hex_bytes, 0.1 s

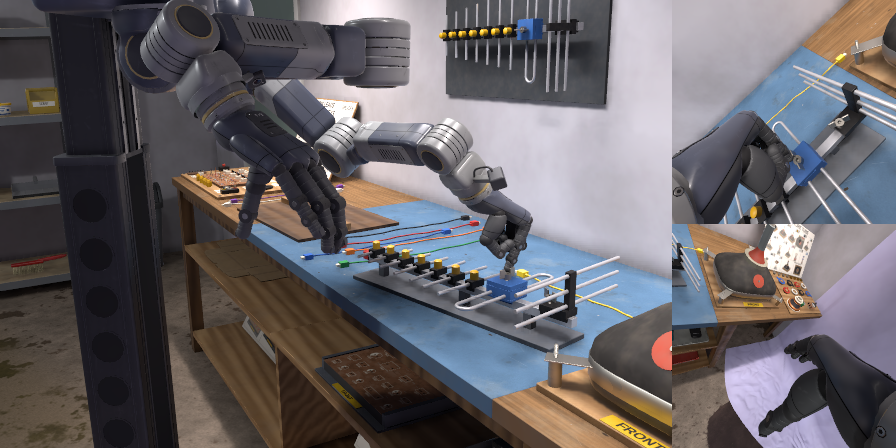R -58 188 713, 0 100 0, 91 0 -42, 96, tips 15 -12 123, 21 106 124, 4 106 125, -13 107 122, -28 104 102. L 275 351 1072, 0 100 0, -93 0 -37, 0, tips 21 -44 80, 18 -46 124, 6 -44 75, -10 -40 66, -23 -39 59. Base. Camera 452, -1 24 97, 100 4 0

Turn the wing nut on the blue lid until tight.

80080080080080080000080080080080080080080080080080080080080080080082C7FB7FB800800800FFF800800800800800800800800800800800800800800800800800800
